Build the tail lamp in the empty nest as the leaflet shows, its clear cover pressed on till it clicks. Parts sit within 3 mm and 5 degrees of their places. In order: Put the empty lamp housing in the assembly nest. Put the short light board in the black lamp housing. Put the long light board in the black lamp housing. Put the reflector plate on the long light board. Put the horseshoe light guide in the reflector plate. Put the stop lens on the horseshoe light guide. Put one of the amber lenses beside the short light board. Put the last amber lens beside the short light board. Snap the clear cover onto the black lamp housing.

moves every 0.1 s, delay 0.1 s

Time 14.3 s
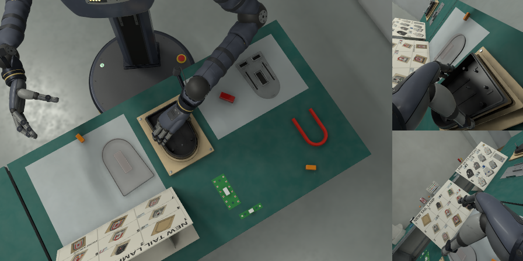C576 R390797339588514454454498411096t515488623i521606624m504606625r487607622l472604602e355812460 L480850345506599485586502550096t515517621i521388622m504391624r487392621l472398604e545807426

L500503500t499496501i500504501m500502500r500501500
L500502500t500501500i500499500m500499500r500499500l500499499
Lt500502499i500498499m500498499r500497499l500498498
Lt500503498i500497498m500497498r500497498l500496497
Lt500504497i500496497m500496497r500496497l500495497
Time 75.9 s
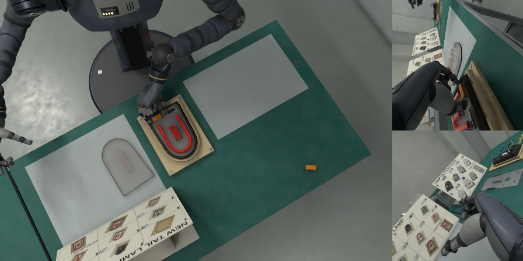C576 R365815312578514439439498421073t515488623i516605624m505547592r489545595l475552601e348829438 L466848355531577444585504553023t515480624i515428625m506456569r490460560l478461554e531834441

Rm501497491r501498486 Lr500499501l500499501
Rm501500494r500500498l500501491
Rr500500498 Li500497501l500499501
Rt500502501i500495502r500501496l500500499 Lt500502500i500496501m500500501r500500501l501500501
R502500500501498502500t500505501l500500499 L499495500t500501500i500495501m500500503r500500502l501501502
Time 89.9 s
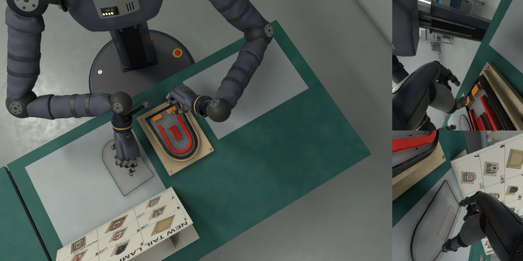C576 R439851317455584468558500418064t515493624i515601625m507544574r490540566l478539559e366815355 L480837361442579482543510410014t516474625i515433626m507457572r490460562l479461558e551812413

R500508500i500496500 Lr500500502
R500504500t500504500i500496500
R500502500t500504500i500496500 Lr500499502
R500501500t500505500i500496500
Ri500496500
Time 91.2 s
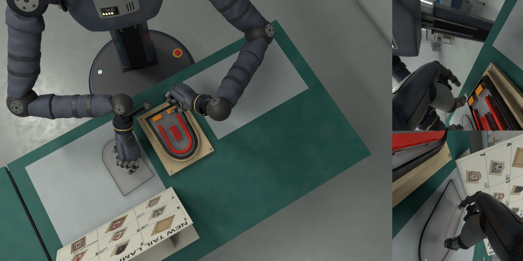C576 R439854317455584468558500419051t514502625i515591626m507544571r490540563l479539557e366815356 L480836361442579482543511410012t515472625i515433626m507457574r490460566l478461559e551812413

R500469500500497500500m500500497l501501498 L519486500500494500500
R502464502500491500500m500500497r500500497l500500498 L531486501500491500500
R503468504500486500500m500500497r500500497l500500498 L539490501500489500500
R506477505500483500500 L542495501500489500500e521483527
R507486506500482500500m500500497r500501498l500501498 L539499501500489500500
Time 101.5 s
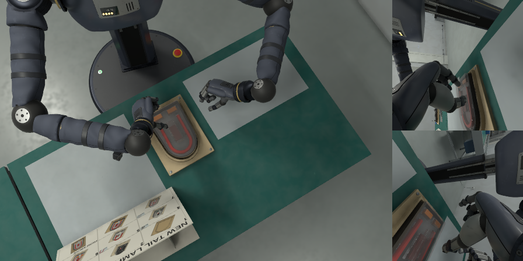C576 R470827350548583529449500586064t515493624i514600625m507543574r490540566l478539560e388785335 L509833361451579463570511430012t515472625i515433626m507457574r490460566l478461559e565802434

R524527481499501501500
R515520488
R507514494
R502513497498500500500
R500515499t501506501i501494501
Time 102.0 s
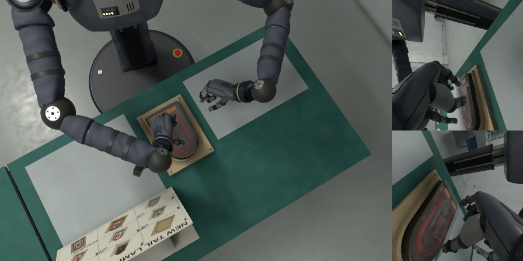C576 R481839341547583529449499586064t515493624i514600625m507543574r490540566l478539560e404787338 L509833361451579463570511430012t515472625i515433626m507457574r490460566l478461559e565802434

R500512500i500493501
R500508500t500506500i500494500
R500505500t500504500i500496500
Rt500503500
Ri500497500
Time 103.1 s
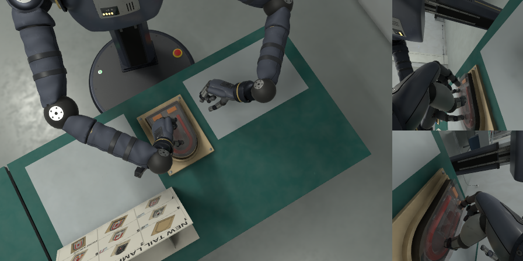C576 R481845341547584528449500586051t515501625i514590626m507543571r490540563l479539557e405790339 L509833361451579463570511430012t515472625i515433626m507457574r490460566l478461559e565802434

R499500500t501512501i501490501
Rt500504500i500497500m500500501r500500501l500500501
Rt500499500i500501500m500500502
Rt500498500i500502500
Rt500497500i500503500
Rt500496500i500504500
Rt501494500i501507500m500500502r500500502l500500502
Rt501497500i501506500m500500503
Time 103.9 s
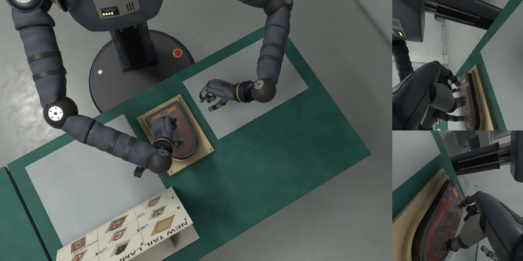C576 R481845341547584528449500586061t514494624i514597625m507543571r490540562l479539557e404790339 L509833361451579463570511430012t515472625i515433626m507457574r490460566l478461559e565802434

Rr500500502
Ri500501500m500500502r500500502l500500502
hold
hold
Rt500499500
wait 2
R500498500
R500494500
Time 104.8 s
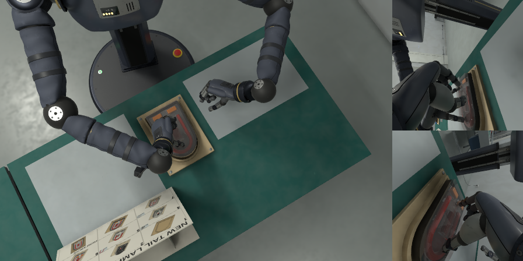C576 R481845341547584528449500586064t515492624i515601625m507543574r490540565l479539560e404790339 L509833361451579463570511430012t515472625i515433626m507457574r490460566l478461559e565802434

R500482500
R498470501e493485493
R492463506e486482490
R485462512e476486491
R475466519501500500500e465491493
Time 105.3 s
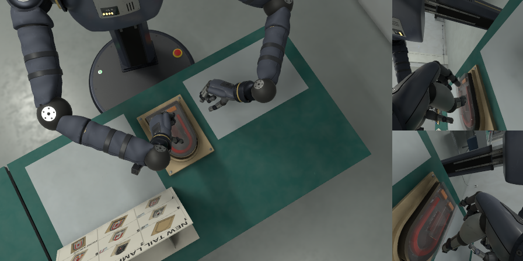C576 R479831343547584527449501586064t515492624i515601625m507543574r490540566l479539560e397783335 L509833361451579463570511430012t515472625i515433626m507457574r490460566l478461559e565802434

R468472525e460494495
R469480524e464496498
R476488518
R486501511
R493511506
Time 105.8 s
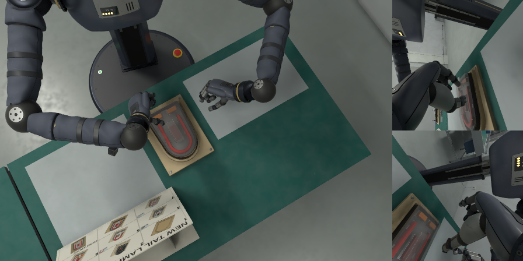C576 R464819354547584527449501586064t515493624i515601625m507543574r490540566l479539560e380781334 L509833361451579463570511430012t515472625i515433626m507457574r490460566l478461559e565802434

R497509502
hold
R500500500
hold
hold
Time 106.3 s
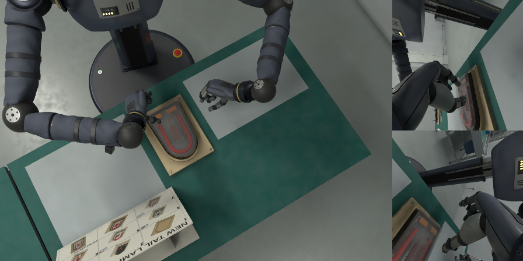C576 R463822355547584528449500586064t515493624i515601625m507543574r490540566l479539560e380783335 L509833361451579463570511430012t515472625i515433626m507457574r490460566l478461559e565802434

hold
hold
hold
hold
hold
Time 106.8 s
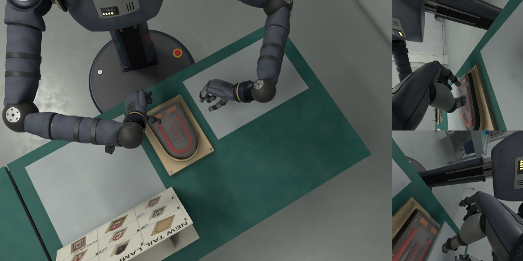C576 R463822355547584528449500586064t515493624i515601625m507543574r490540566l479539560e380783335 L509833361451579463570511430012t515472625i515433626m507457574r490460566l478461559e565802434

done
